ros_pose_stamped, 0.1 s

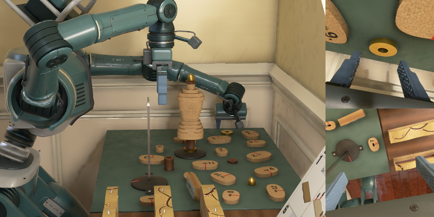R 369 -308 317, 0 0 -100, 0 -100 0, 110. L 640 305 34, 1 64 -76, -100 1 0, 60. Base. Camera 324 -1604 644, 4 96 -27, 100 -4 0
right_pose: {position: {x: 0.3687, y: -0.3084, z: 0.3168}, orientation: {x: -1.000, y: 0.000, z: 0.000, w: 0.001}}
right_gripper: {position: 0.1100}
left_pose: {position: {x: 0.6396, y: 0.3054, z: 0.0344}, orientation: {x: -0.662, y: 0.666, z: 0.241, w: 0.244}}
left_gripper: {position: 0.0604}
base: {forward: 0.0000, left: 0.0000, turn_left: 0.000}

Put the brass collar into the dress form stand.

right_pose: {position: {x: 0.3685, y: -0.3081, z: 0.3170}, orientation: {x: -1.000, y: 0.000, z: 0.000, w: 0.001}}
left_pose: {position: {x: 0.6394, y: 0.3058, z: 0.0344}, orientation: {x: -0.662, y: 0.666, z: 0.241, w: 0.245}}
base: {forward: -0.0001, left: 0.0000, turn_left: 0.000}
